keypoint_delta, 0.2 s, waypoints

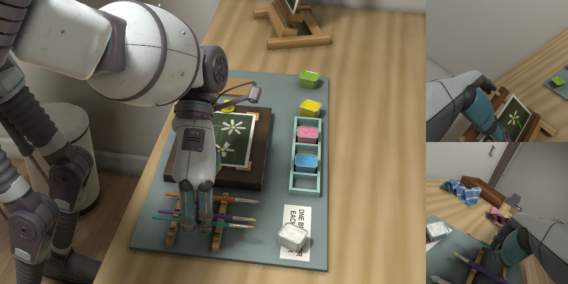R -28 718 688, -1 99 -16, -14 -16 -98, 2, tips 21 46 153, 34 68 155, 9 69 155. L 233 558 1443, 0 100 0, -96 0 29, 119, tips 21 13 152, 30 -130 154, 6 -130 154. Camera 781, -1 63 78, 100 1 0

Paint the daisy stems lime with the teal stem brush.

R516475517484499500487501508t502515495i498492497m499492497 L500500500
